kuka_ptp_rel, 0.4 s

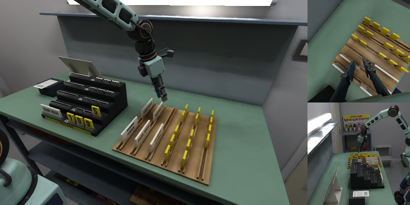R joints -11 27 -35 101 12 39 13, 559 -194 168, 24 -22 -95, -64 -76 1, 30. Torso joints 372. Base. Camera -7 -391 505, 78 32 -53, 39 -92 1

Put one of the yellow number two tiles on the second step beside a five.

PTP_REL {A1 23.18, A2 6.24, A3 14.66, A4 -10.17, A5 9.23, A6 -2.24, A7 -31.94}
